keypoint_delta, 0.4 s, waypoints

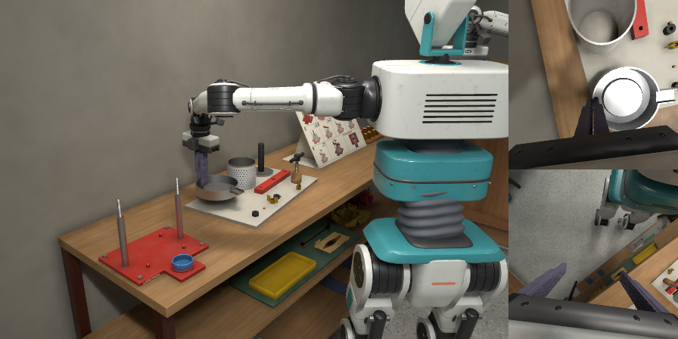R 664 294 1429, 0 100 0, -100 0 -3, 128. L -179 574 1399, -1 100 1, 79 1 -62, 4. Base. Camera 645, 0 36 93, 100 0 0

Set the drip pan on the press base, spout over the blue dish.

R500500500 L492402484498499501505499495 B500500500
